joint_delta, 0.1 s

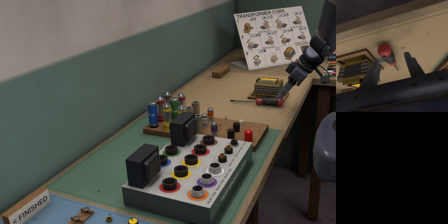R joints 66 44 107 69 33 52, 335 -333 859, 56 1 -83, -3 100 -1, 54. Torso joints 516. Base. Camera 98 1006 1329, 44 -82 -37, -89 -45 -7

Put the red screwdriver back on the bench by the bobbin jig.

R452447473214484820500 B500500500
